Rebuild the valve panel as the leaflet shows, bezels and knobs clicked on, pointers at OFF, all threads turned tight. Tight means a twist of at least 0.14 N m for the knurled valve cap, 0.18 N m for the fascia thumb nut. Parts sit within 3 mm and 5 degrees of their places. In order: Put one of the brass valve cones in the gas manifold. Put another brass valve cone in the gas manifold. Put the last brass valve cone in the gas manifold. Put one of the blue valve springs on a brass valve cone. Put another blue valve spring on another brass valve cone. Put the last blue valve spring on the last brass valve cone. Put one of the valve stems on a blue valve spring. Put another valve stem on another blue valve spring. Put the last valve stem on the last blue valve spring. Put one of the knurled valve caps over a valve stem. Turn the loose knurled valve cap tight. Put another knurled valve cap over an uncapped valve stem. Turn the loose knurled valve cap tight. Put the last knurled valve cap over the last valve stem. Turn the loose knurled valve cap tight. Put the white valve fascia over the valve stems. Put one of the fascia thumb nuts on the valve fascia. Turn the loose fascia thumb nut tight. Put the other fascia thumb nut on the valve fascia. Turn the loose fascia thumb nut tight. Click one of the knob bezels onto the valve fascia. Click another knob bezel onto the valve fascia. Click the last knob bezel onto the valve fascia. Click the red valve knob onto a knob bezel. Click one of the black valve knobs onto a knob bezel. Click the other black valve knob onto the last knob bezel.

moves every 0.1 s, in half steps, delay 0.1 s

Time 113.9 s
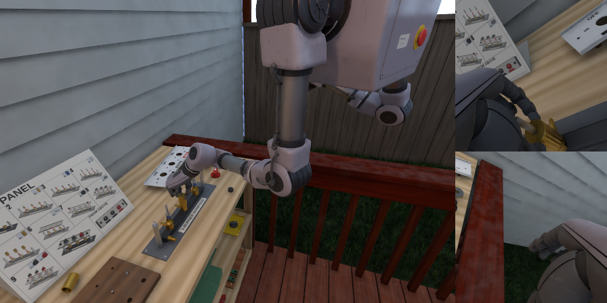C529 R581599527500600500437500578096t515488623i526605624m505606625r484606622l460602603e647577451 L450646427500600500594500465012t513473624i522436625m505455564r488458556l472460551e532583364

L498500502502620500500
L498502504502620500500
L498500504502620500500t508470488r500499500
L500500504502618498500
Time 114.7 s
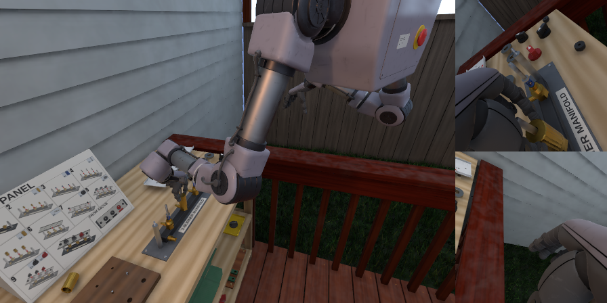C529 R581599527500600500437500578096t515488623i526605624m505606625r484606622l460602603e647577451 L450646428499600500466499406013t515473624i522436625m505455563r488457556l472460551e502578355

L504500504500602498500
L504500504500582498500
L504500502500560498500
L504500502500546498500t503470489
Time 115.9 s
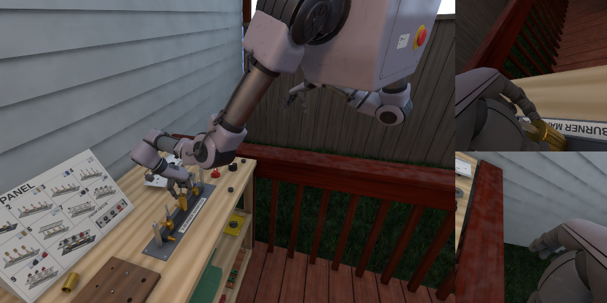C529 R581599527500600500437500578096t515488623i526605624m505606625r484606622l460602603e647577451 L451646429500600501404500471013t518474624i522436625m505455563r488457556l472460551e489573383

hold
Lt500472490i498524490
L500498500t499487497i499512497
Lt500501500i500500501
Li500500499
Li500500499
Lt500500499i500500499
L500496500t500501500i500499500
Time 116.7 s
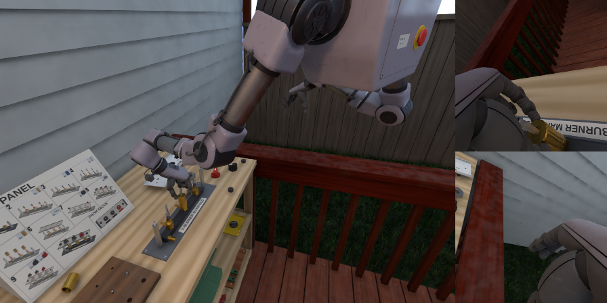C529 R581599527500600500437500578096t515488623i526605624m505606625r484606622l460602603e647577451 L451646429500600501404500471017t518476624i522434625m505455563r488457556l472460551e489572383

L500490500t500506500i501494500m500501502r500501502l500501501
L500472500t498509500i501490500m500501505r500501505l500501504
L500452496t498509500i501488501m500502507r500501505l500501504
L499438478500504500500t498505500i501493501m500501507r500501505l500501505
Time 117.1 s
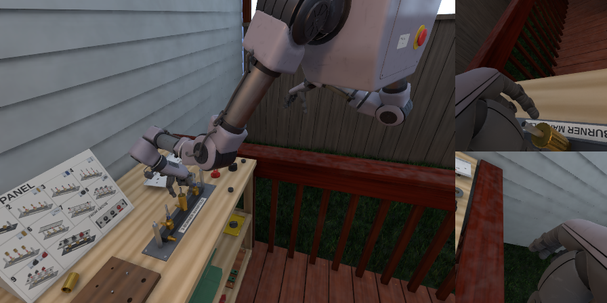C529 R581599527500600500437500578096t515488623i526605624m505606625r484606622l460602603e647577451 L451640429500600501404500472029t516485624i523424625m505456568r488458560l472461554e490573380

L503440455500508500500m500500505r500501505l500501504
L503456425500510500500m500500503r500502504l500501504
L505476405500512498500m500500502r500501503
L506488393500512498500
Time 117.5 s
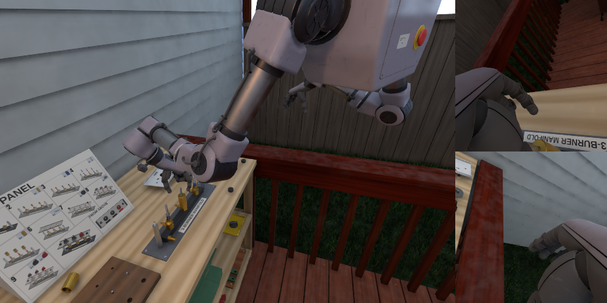C529 R581599527500600500437500578096t515488623i526605624m505606625r484606622l460602603e647577451 L452631415499600501402499478033t516487624i523421626m505457573r489460565l473462559e489573364

L505490391500510498500
L504490393500510498500
L504494397500510498500
L505516403500512500500
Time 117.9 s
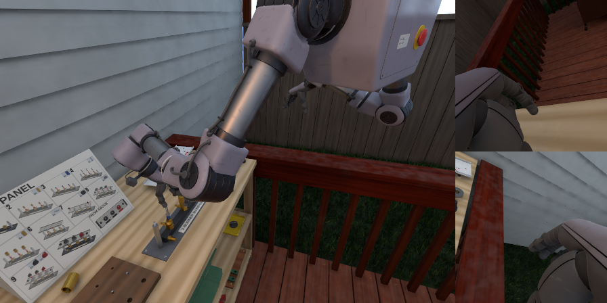C529 R581599527500600500437500578096t515488623i526605624m505606625r484606622l460602603e647577451 L453629393500600501401500485033t515487624i523421626m505457574r489460566l473462559e486566341

L505540419500514500500
L502554451500512500500
L502552480500508500500
L502534496
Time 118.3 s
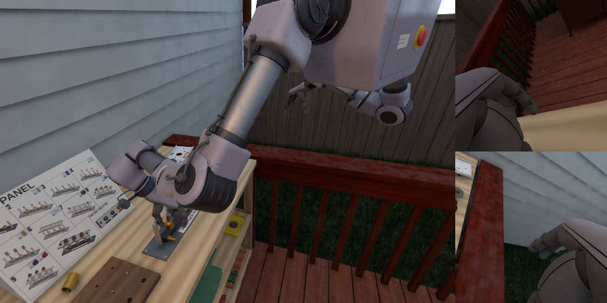C529 R581599527500600500437500578096t515488623i526605624m505606625r484606622l460602603e647577451 L453638382500600501400500493033t516487624i523421626m505457574r489460566l473462559e489566337

hold
hold
hold
L500500502 B500501500
B495508500
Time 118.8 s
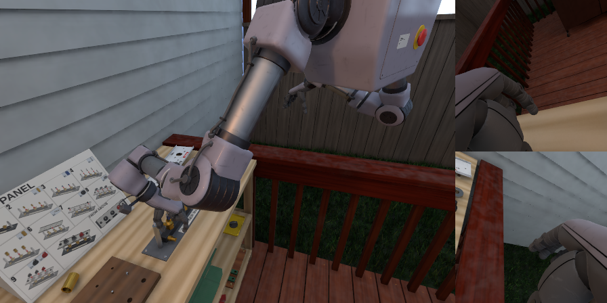C529 R581599527500600500437500578096t515488623i526605624m505606625r484606622l460602603e647577451 L453640382500600501400500494033t515487624i523421626m505457574r489460566l473462559e489567338

B488521500
B480535500
B474544501
B472547501
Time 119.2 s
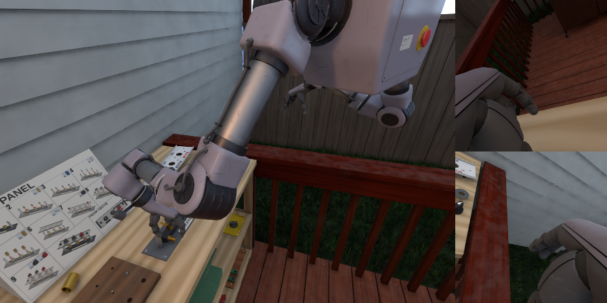C529 R577599517500600500437500578096t515488623i526605624m505606625r484606622l460602603e642577438 L449640372500600501400500494033t515487624i523421626m505457574r489460566l473462559e484567326

B475543501
B481533500
B489518500
hold
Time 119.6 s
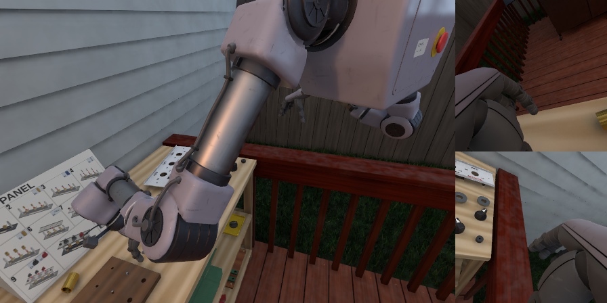C529 R569599499500600500437500578096t515488623i526605624m505606625r484606622l460602603e636577422 L442639353500600500400500493033t515487624i523421626m505457574r489460566l473462559e479567310

hold
hold
hold
hold
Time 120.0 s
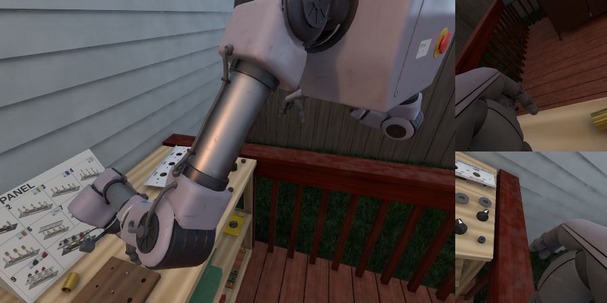C529 R570599499500600500437500578096t515488623i526605624m505606625r484606622l460602603e637577423 L443640354500600501400500493033t515487624i523421626m505457574r489460566l473462559e479567310

hold
L501496488506502499500
L501496470510504499500
L501514437518508498500
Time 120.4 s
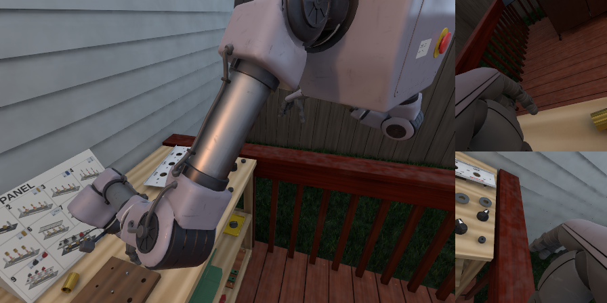C529 R570599499500600500437500578096t515488623i526605624m505606625r484606622l460602603e637577423 L443639353500600502400500494033t515487624i523421626m505457574r489460566l473462559e479566309

L503538419524508495500
L503552407526510495500
L502554409526510495500
L500552434522508496500
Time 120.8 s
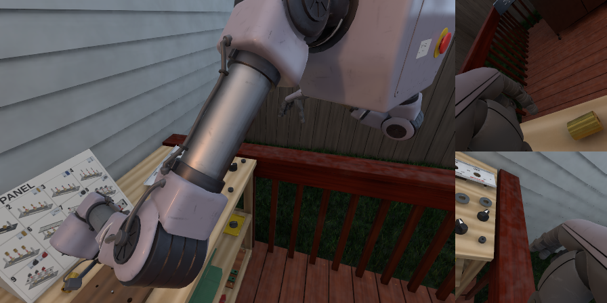C529 R570599499500600500437500578096t515488623i526605624m505606625r484606622l460602603e637577423 L443647337504598519400503501033t515487624i523421626m505457574r489460566l473462559e477559298

L499548460518506498500
L500530486510504499500
hold
hold
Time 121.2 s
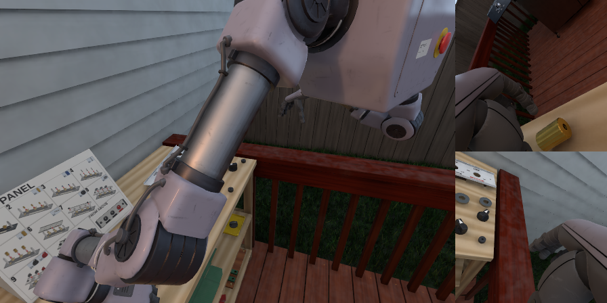C529 R570599499500600500437500578096t515488623i526605624m505606625r484606622l460602603e636577423 L444655329507595529400505505033t515487624i523421626m505457574r489460566l473462559e477561302

hold
L508516497t500498500i500502500
L513530492500498500500t500495500i500506500
L513538494
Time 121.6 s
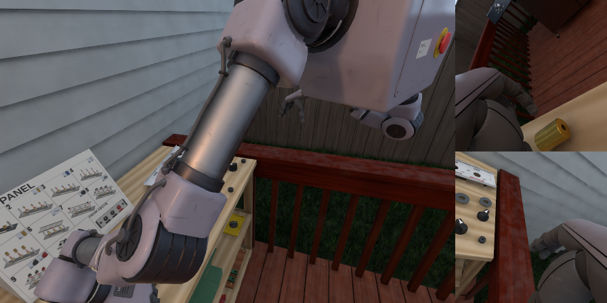C529 R570599499500600500437500578096t515488623i526605624m505606625r484606622l460602603e636577423 L444657329506596528400505505031t516486624i523422626m505457574r489460566l473462559e478562303

L507534495t499496500i499506500
L502532498t499496500i499507500
L502530498t500496500i500507500
L500518502t500496500i499507500
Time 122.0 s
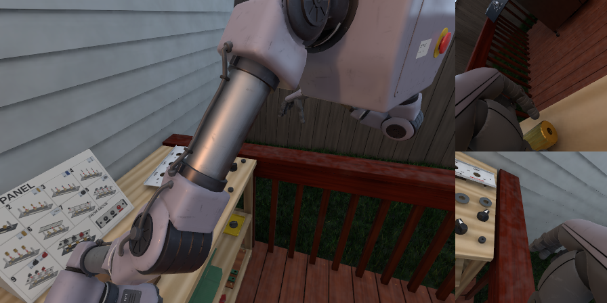C529 R570599499500600500437500578096t515488623i526605624m505606625r484606622l460602603e636577423 L446664328506596529400505504021t515480624i522431626m505457574r489460566l473462559e478566310

Lt500495500i499507500
Lt500495500i499507499
Lt500499500i499504499
Lt501494499i499507498m500500499r500500499
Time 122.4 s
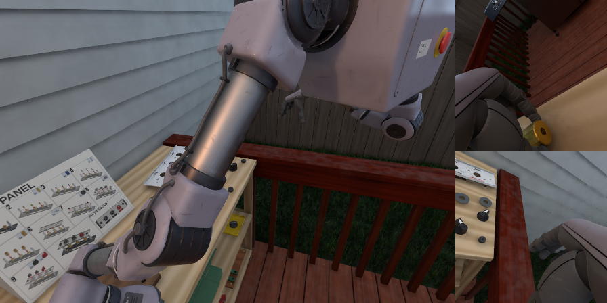C529 R570599499500600500437500578096t515488623i526605624m505606625r484606622l460602603e636577423 L446665328506596529400505504016t514477625i522437626m505457574r489460566l473462559e478566311

Lt501489497i499511496m500500497r500500497l500500497
Lt502487497i499512496
L500498498m500500497r500500497
L500490498m500500497r500500497l500500498
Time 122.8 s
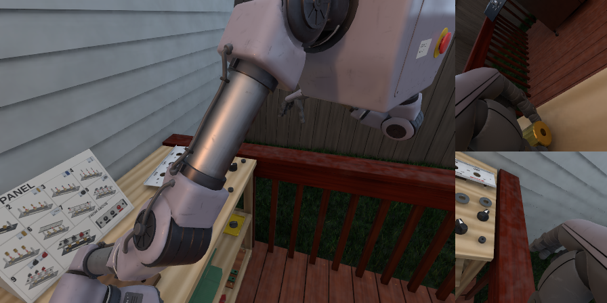C529 R570599499500600500437500578096t515488623i526605624m505606625r484606622l460602603e636577423 L446665328506596529400505504014t514477624i522438626m505457571r489460564l473462557e478566311

L500480498m500500497l500500498
L500476498500498500500m500500497r500500497l500500498
L500476500
L500484502m500500497r500499497l500499498
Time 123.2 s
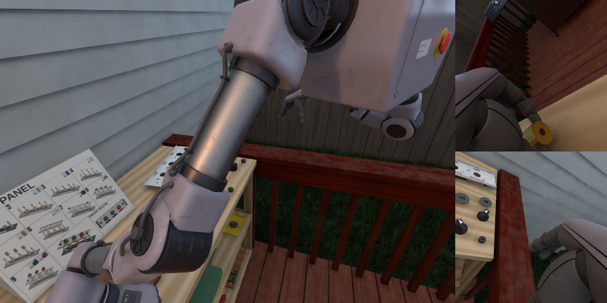C529 R570599499500600500437500578096t515488623i526605624m505606625r484606622l460602603e637577423 L446662328506596528400505503014t514477624i522438626m505457567r489460560l473462554e478564305

hold
Lm500500497r500499498l500499498
hold
hold
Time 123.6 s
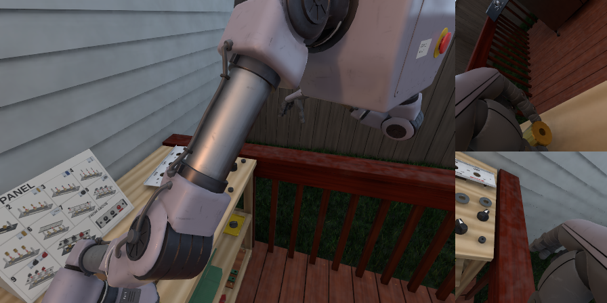C529 R570599499500600500437500578096t515488623i526605624m505606625r484606622l460602603e637577423 L446660328506596529400505503014t514477624i522438626m505457564r488458557l472461552e478563304

Lm500498499r500499499l500499499
L500498500t502491498i499508497
L500494500t502493499i499507498m500499500
L500490500t502495499i500505498m500500501r500500501l500500501
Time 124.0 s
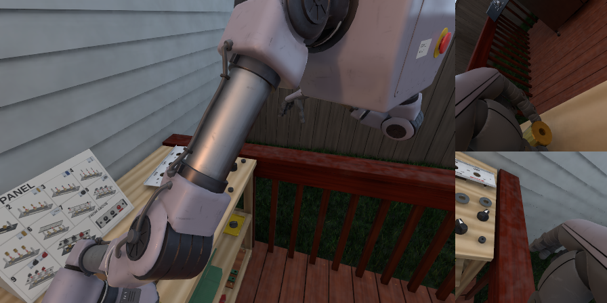C529 R570599499500600500437500578096t515488623i526605624m505606625r484606622l460602603e636577423 L446660328506596529400505503016t515477624i522438626m505455563r488457556l472460551e478563304

L500488500m500501503r500501502l500501502
L500488498t501496499i500504499m500501503r500501503l500501502
L498490498m500501504r500501503l500501502
L498490500t500497500i500503500r500501503l500501502
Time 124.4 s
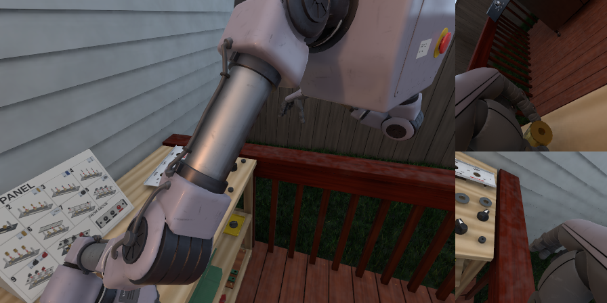C529 R570599499500600500437500578096t515488623i526605624m505606625r484606622l460602603e636577423 L446658328506596529400505503016t515477624i522437626m505456566r488458558l472461553e478562302

L500490502m500500503l500501502
L502490500r500500502l500501502
L500490498m500500502r500500502
L498488500l500500501
